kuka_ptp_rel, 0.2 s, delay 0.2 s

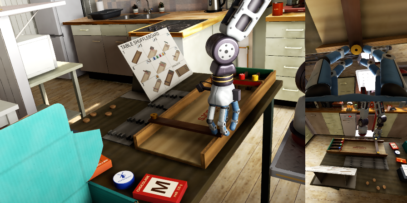R joints -39 2 141 -1 36 136, 540 196 84, 0 -1 -100, -11 -99 1, 33, tips 19 -24 147, 18 25 147, -18 18 145, -18 -18 145. Torso joints 362. Base. Camera 227 961 543, 55 -74 -39, -82 -55 -12

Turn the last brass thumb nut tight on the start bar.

PTP_REL {A1 1.31, A2 0.06, A3 0.06, A4 -0.27, A5 -0.12, A6 -25.67}
GRIP(31.5)
